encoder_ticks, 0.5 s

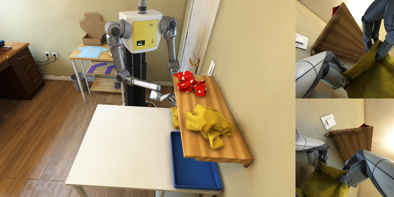R joints 2 -2 -37 92 51 27 -56, 614 38 920, 92 26 -30, 28 8 96, 2, tips 16 37 135, 25 55 136, 7 56 138, -11 53 132. L joints 5 12 -26 88 37 27 -26, 670 141 921, 93 -25 -27, -26 7 -96, 3, tips 16 -36 135, 26 -54 136, 5 -56 137, -11 -53 132. Torso joints 831. Base. Camera 1241 -557 1697, -67 36 -65, 45 89 4
2067,2031,1629,3091,2624,2350,1415,2,16,37,135,25,55,136,7,56,138,-11,53,132,2103,2180,1750,3051,2466,2354,1748,3,16,-36,135,26,-54,136,5,-56,137,-11,-53,132,831,0,0,2048

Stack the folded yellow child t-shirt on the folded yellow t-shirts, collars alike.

2058,2036,1618,3098,2658,2343,1385,0,22,82,113,19,32,124,5,39,128,-11,51,132,2086,2182,1754,3060,2465,2341,1745,0,22,-82,113,18,-30,124,5,-39,128,-11,-52,132,832,0,0,2048
